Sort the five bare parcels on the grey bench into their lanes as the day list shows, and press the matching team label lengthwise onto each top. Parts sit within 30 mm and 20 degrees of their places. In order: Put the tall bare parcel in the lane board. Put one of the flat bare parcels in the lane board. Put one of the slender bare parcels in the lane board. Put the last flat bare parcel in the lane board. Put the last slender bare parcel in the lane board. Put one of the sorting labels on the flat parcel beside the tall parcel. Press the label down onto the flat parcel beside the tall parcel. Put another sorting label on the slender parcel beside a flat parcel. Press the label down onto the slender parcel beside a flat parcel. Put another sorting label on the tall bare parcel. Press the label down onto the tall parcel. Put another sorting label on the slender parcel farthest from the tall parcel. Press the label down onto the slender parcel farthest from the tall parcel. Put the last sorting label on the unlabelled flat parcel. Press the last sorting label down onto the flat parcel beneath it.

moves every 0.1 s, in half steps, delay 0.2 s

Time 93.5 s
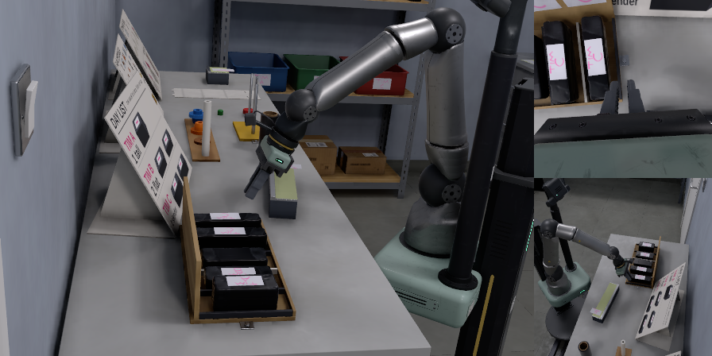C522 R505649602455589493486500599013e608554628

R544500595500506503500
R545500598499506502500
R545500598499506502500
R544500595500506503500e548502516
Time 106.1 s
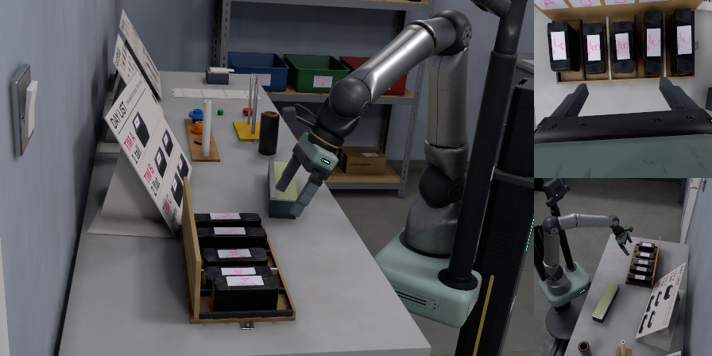C522 R521632551457590491479500598110e605555620

done
